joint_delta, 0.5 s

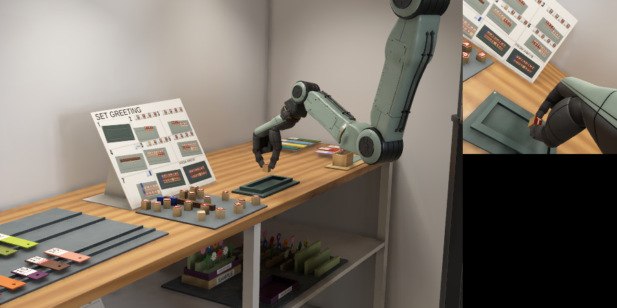R joints 59 10 104 12 -80 -19, 413 -432 930, 0 0 -100, 79 -62 0, 5, tips 19 39 149, 21 74 149, 8 53 78, -14 50 70. Torso joints 734. Base. Camera 586 1801 1419, -3 -98 -20, -100 2 1

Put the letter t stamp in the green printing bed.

R568549414542522420495t501506498i501495499m500500499r500501499 B500500500
